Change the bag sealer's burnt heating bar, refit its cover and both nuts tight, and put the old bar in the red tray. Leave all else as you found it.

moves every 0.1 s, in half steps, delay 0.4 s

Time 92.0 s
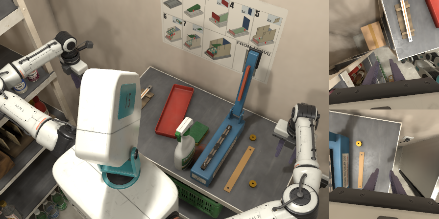C553 R596780410500600500583500445040e574709338 L400773494500600500573500432040e349712440

hold
Le502520506
Le503524508
Le503520508
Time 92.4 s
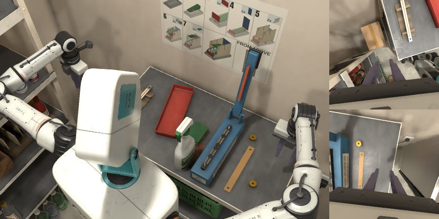C553 R596779410500600500583500445040e574709338 L400773494500600501573500431040e349718441

Le505518506
Le505518506
Re500500500 Le505522506
hold
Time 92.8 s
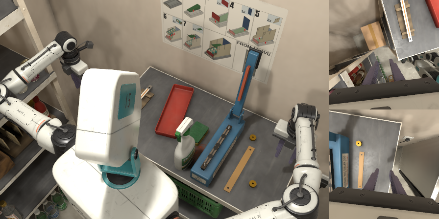C553 R596780410500600500583500445040e574709338 L400773494500600500573500431040e349722442

Le506514505
hold
hold
hold
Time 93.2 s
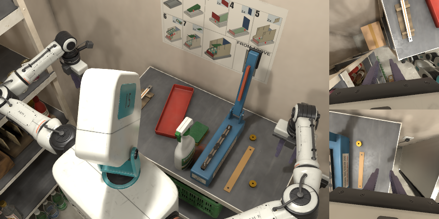C553 R596780410500600500583500445040e574709338 L400773494500600500573500432040e349726443

L523500491499498498500
L549498479
L577498467500498500500
L597498457500496500500
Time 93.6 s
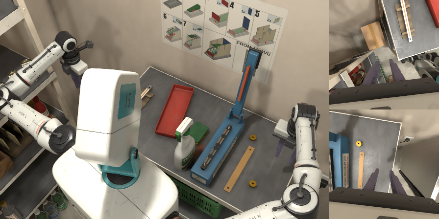C553 R596780410500600500583500445040e574709338 L400773494500600500573500432040e350727443

L610496451500496500500
L614496450500496500500
L616498449499496498500e571480557
L616498449499496498500e578474557
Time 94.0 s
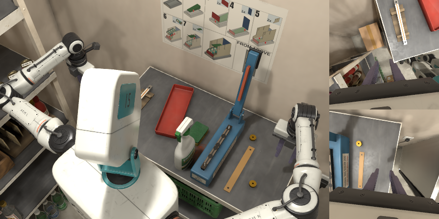C553 R596780410500600500583500445040e574709338 L410773490500600500574500432040e352725447

L615496452499496498500e589468555
L614496450499496498500e598472550
L616496449499496498500e606476545
L616498449499496498500e614476536
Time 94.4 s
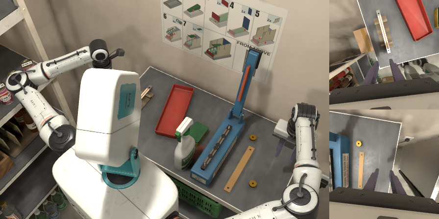C553 R596779410501600500583500445040e574709338 L438772478500600500576500435040e370720462

L614498450499496498500
L615496452499496498500
L617498450500496497500
L616498449500496497500
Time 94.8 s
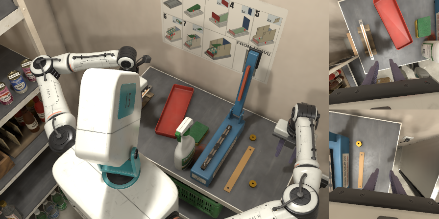C553 R596779410501600500583500445040e574709338 L460772468499600500578501437040e387715470

L616496449e619484484
L615496452499496498500e616484473
L615496452e614486463
L615498452500496497500
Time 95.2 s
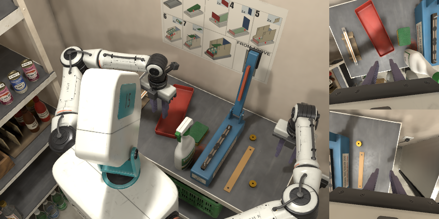C553 R596780410501600500583500445040e574709338 L489771455499600500580501440040e421711474

L617498450500496497500
L613502451500496497500
L595524461
L570546474500498497500
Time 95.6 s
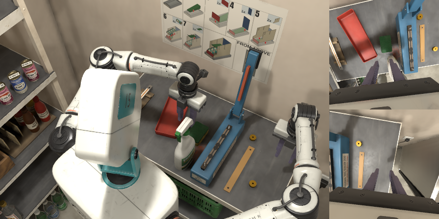C553 R596780410501600500583500445040e574709338 L511770446499600499581501442040e441708469

L538552488
L512542499
L501522504
hold
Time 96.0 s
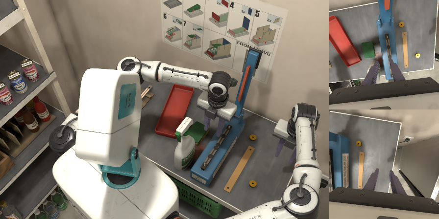C553 R596780410501600500583500445040e574709338 L537774434499600499583500444040e466712453

hold
L500500500
hold
hold
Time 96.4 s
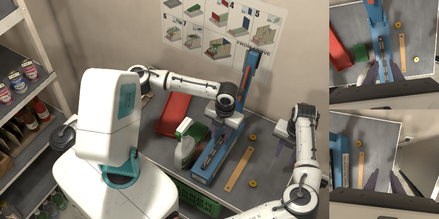C553 R596780410500600500583500445040e574709338 L540781433500600499583500445040e467715453

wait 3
L495520494e497498502
L492538489e496510505
L491542487
L493536487
L495520494
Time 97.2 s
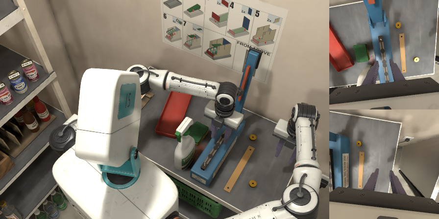C553 R596780410500600500583500445040e574709338 L540781433500600499583500445040e467715453

hold
hold
L500500500500500500460
hold
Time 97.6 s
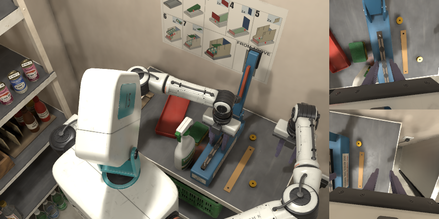C553 R596780410500600500583500445040e574709338 L538790430500600499583500445040e466718454

hold
hold
hold
hold
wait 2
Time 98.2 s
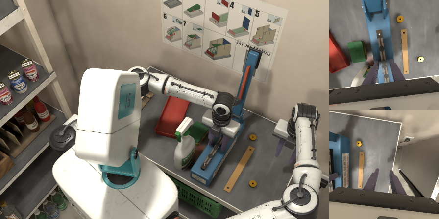C553 R596780410500600500583500445040e574709338 L538790430500600499583500445032e466718454

L500476500
L500448503
L498420514500494500500
L493406532501484502500
L485420565501468502500e475454510
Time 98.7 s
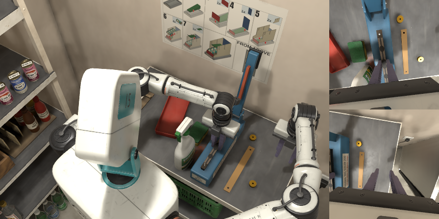C553 R596780410500600500583500445040e574709338 L538788430500600499583500445017e466717454

L477448595500454500500
L466472613500452500500
L454490614500458500500
L444510607500474500500
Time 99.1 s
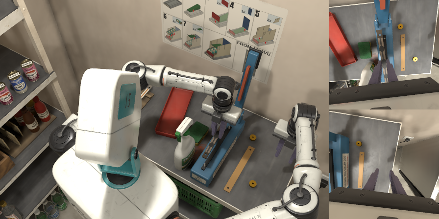C553 R596780410500600500583500445040e574709338 L537772435500600500588500452017e465711454

L432526598500488500500e433514543
L424538589501500502500e428514540
L421548579501508502500e422520536
L420560570500516500500
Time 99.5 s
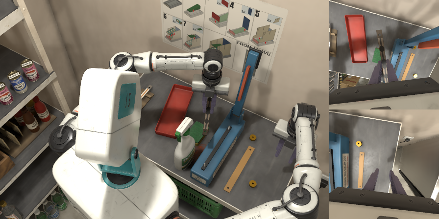C553 R596780410500600500583500445040e574709338 L528767460500600499599500483017e455707461

L421570562500520500500
L435578547501518502500
L452580532501514502500
L473566517
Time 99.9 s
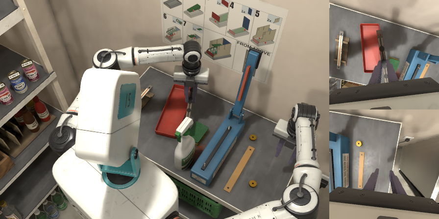C553 R596780410500600500583500445040e574709338 L512776479500600500598500482017e439711470

L490544507500504500500e491514501
L498522501
hold
hold
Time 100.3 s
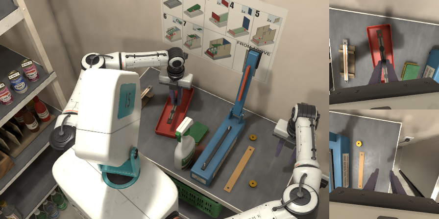C553 R596780410500600500583500445040e574709338 L498795488500600500595500470017e425722475

hold
L502520499
L502540499
L500546500502498499500
L501540502
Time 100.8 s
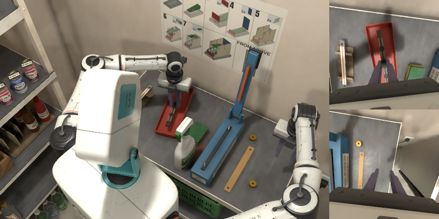C553 R596780410500600500583500445040e574709338 L498798488500600500595500469017e425722475

L500528500
L500514500500500500523
hold
hold
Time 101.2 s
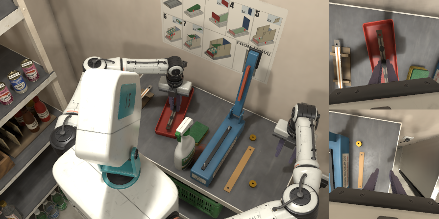C553 R596780410500600500583500445040e574709338 L498805488500600500595500469017e425726475

hold
hold
hold
hold
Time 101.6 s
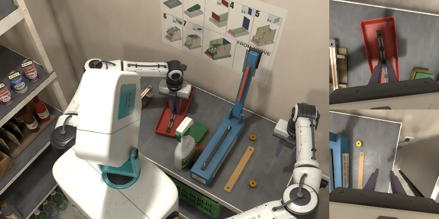C553 R596780410500600500583500445040e574709338 L498808488500600500595500470029e425727475

hold
L500476500
L496452501500502500500
L473440510500506500500e471468504
L445440520500510500500e445470505
L416456531500516500500e422482504
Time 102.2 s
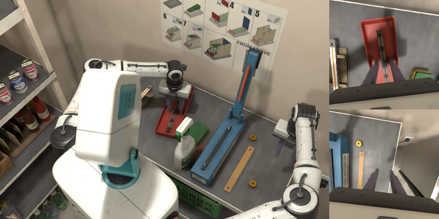C553 R596780410500600500583500445040e574709338 L498808488500600500595500470040e425727475

L395478539498520501500e406488499
L385486543498520501500
L387490542498520501500
L400502535500518500500
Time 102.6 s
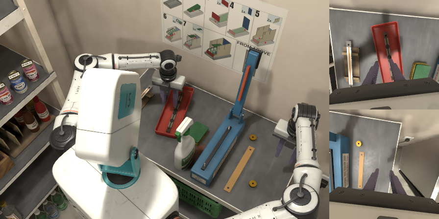C553 R596780410500600500583500445040e574709338 L487794492500600501593500462040e413721476

L418516530501516502500
L454528518
L485532506
L498522501
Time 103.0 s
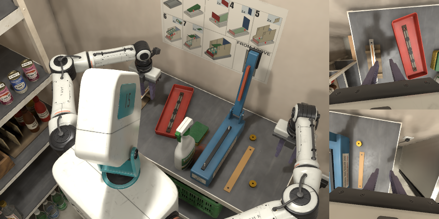C553 R596780410500600500583500445040e574709338 L463793501501600500586499449040e393721473

L500508500500500500500
hold
hold
hold
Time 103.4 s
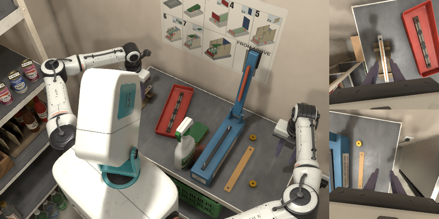C553 R596780410500600500583500445040e574709338 L457798503500600500584500445040e389723472

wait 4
L496516495
L493532490
L490536490
L491528491498500501500
L495516494
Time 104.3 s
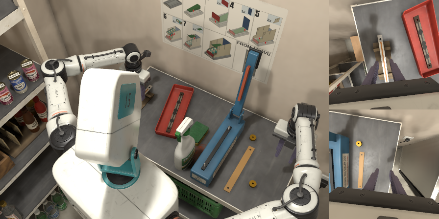C553 R596780410500600500583500445040e574709338 L457799503500600500584500445040e388724472

hold
L500500500
L500498500500500500460
hold
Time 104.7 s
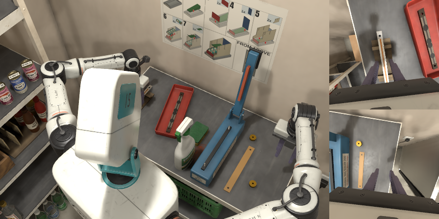C553 R596780410500600500583500445040e574709338 L455805501500600500584500445040e387725471

L500500500
hold
hold
hold
hold
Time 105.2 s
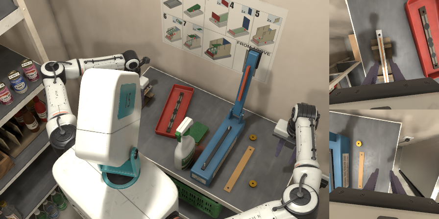C553 R596780410500600500583500445040e574709338 L455806501500600500584500445032e387725471

hold
L500478500
L504452499500498500500e498482497
L523426491500488500500e512472503
L545414480500478500500e525470507
L570420467500468500500e548470512
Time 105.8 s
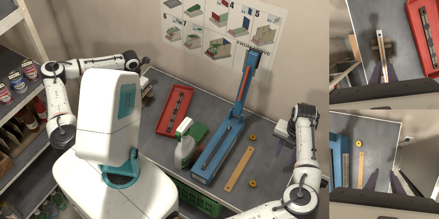C553 R596780410500600500583500445040e574709338 L455804501500600500584500445017e387725471

L588436459500458500500
L599446453500454500500
L601448449500456500500
L600452448500462500500
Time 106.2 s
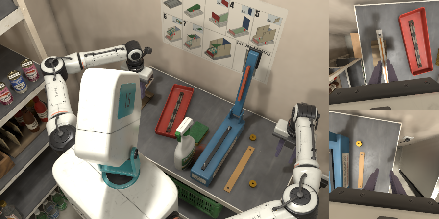C553 R596780410501600500583500445040e574709338 L464787497500600500591500459017e393719473

L600458443499470498500e591472496
L598464442499478498500e591472489
L598466437500484500500e593476482
L597470433500490500500e593478475
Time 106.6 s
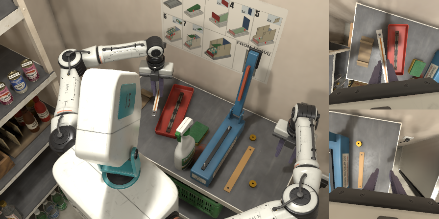C553 R596780410501600500583500445040e574709338 L486776486499600500600501490017e412713475

L597472430
L595478427500504497500
L590484420500514497500
L579496411500530497500
